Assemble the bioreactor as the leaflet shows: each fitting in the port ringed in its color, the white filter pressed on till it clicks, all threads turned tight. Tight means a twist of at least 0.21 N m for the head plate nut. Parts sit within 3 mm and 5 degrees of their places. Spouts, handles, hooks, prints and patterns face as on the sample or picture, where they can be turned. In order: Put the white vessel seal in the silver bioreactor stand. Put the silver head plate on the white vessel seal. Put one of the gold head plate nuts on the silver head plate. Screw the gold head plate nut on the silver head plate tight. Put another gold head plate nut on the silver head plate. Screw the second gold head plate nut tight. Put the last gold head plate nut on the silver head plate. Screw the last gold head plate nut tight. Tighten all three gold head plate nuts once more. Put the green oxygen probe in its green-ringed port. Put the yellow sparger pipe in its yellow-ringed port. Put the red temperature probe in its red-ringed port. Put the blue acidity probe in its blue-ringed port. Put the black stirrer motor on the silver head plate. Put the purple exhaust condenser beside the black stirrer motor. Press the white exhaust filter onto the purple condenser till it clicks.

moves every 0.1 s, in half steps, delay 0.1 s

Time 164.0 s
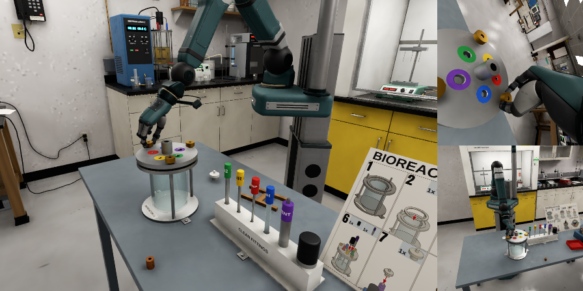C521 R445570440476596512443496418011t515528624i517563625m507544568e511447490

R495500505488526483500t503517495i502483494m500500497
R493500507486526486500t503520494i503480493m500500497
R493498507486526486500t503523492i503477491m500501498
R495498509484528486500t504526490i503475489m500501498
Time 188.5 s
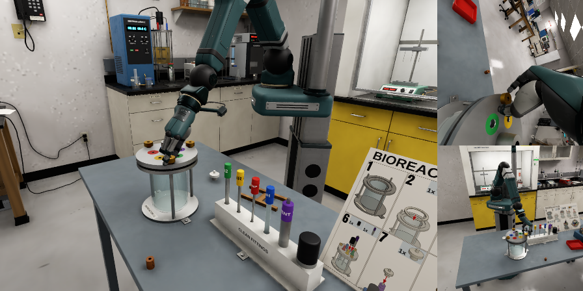C521 R468570410469595505473496404021t515521625i515572626m507543574e521449478

hold
Rt500504500i500495500
Rt500506500i500493500
Ri500493500
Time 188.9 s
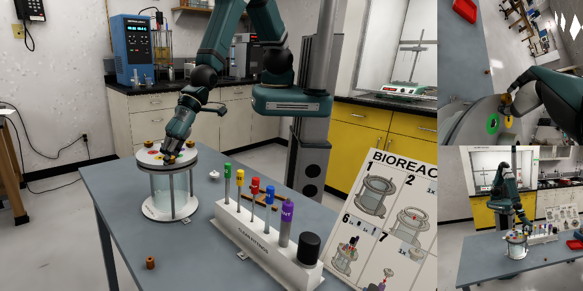C521 R468570411469595505472496404017t515524625i515568626m507543574e521449478

Rt500505500i500493500
Rt500501499i500497499
Rt501511497i502488496m500500499
Rt502524492i504477491m500500497
Rt503534487i506467485
Rt503533487m500500497
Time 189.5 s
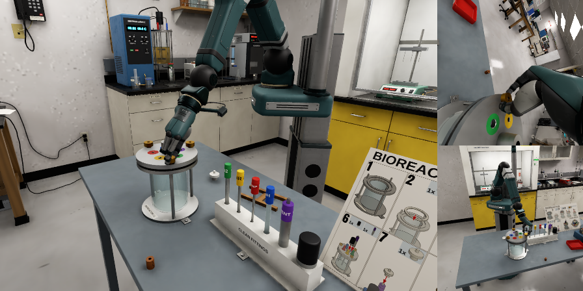C521 R468570410469595505472496404011t515528624i515564625m507544572e521449478

Rm500500497
Ri505470486m500500497
R494498501499504496500m500500497
R492498501497512490500
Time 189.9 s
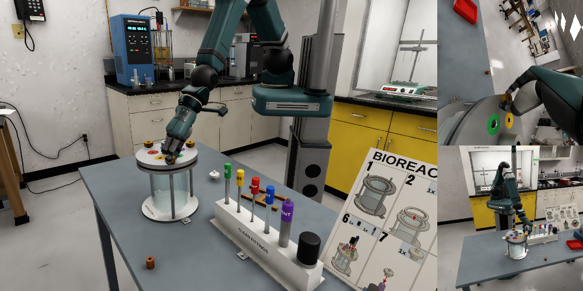C521 R468570410469595505472496404009t516529624i516562625m507544569e521449478

R492498501494518485500m500500497
R490498503494524483500
R490498503492526481500m500500497
R490498503490528481500
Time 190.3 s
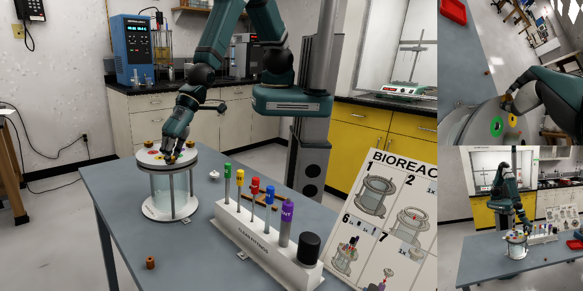C521 R468570410483598505456497410008t514529624i516562625m507544565e520449478

R489498505490528483500
R489498507490528483500t506531487m500501498
R489498507488528483500
R489498507486528484500
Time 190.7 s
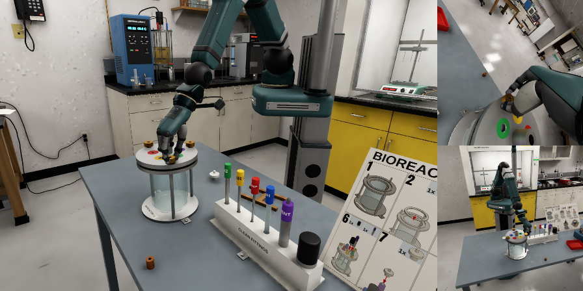C521 R468570410495600500441497419009t512529624i516561625m507544563e520449478

R489500509486528486500
R487500512486528486500
R487500512486528486500t509531487
R489500511484528486500
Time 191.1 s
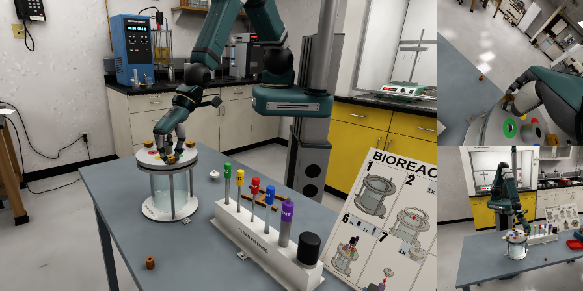C521 R468570410505599490426497433008t512530624i517561625m507545562e519450479

R490500513482528486500
R490500513482528488500
R492500513483524490500
R492500513487520492500
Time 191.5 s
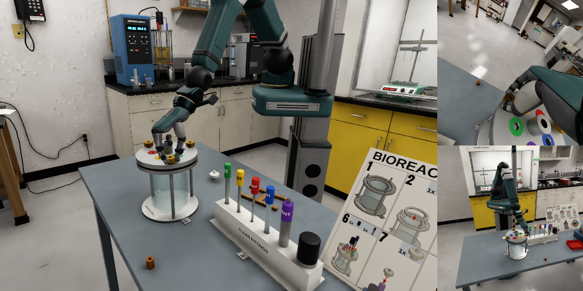C521 R468570410510597476414496448008t511530624i517561625m507545562e518450479

R492500513491514495500t511531487
Rt500525489
hold
Rt495509496
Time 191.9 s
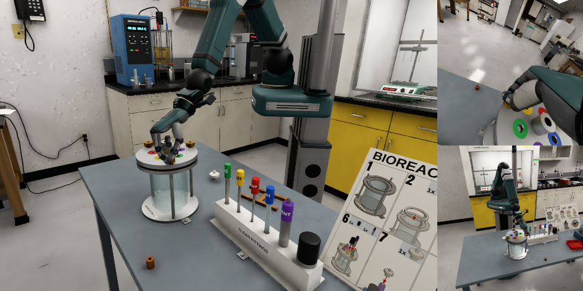C521 R467570408511595470411496455000t524548618i517555623m507545562e518450479

R499498520
R497498523
R499498506500500500500t495509495
hold
Rt496513494i505475488
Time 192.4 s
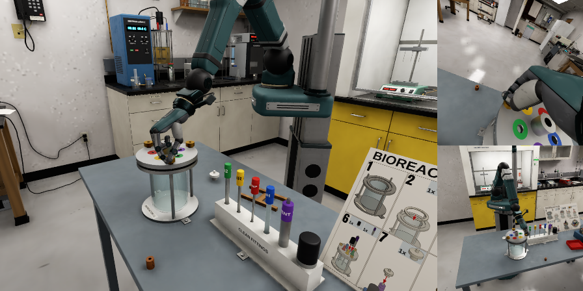C521 R467570408511595470411496454000t523549618i517554623m507545562e518450479

hold
R501496510i505476487
R503498510t495516493i505474486
Rt496516492
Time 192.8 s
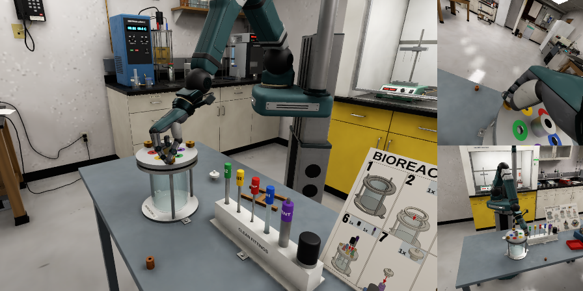C521 R467570408511595469411496455000t524549619i517553624m507545562e518450479

R501498504500500500500t496515492
Rt496515491
R501498504t496514491
Rt496514490i504475486
R500498502i504476486
Rt497513491
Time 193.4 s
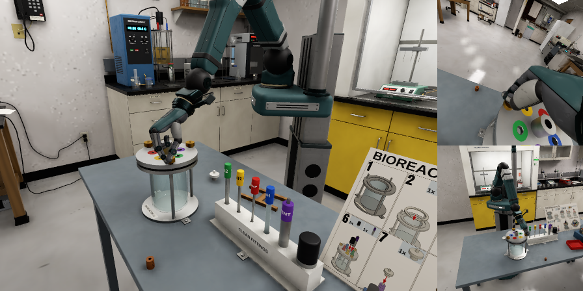C521 R467570408511595469411495454000t524548618i517552624m507545562e518450479

Ri503477487
Rt497513491i503478488
Rt498512491i502479488
Rt497505494i501487493m500500502
R502500502t494488501i497507502m499499506
Rt493474504i496525506m500497508
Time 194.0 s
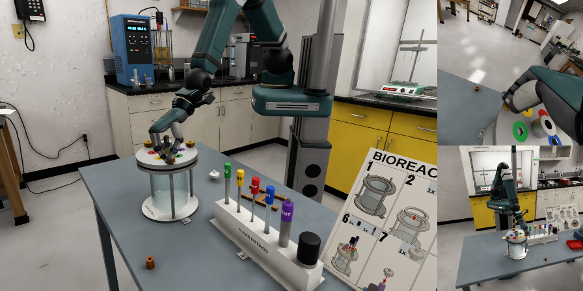C521 R466570408511594469411495454000t525545616i517550623m507545563e518450479

Rt494471505i496528506m500499506
Rt493475505m500500503
R498502502t494487503i499507500m500500502
R500500500t497499502i499504500m500500502
